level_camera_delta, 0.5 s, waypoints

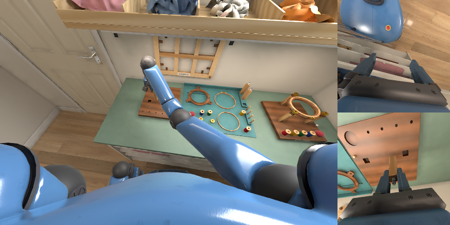R -95 556 543, 3 99 17, -99 1 15, 23. L -212 788 60, 0 100 0, -100 0 0, 94. Base. Camera 1525, 0 84 55, 100 0 0

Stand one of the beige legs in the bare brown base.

R447505502501500501489 L500500500 B500500500
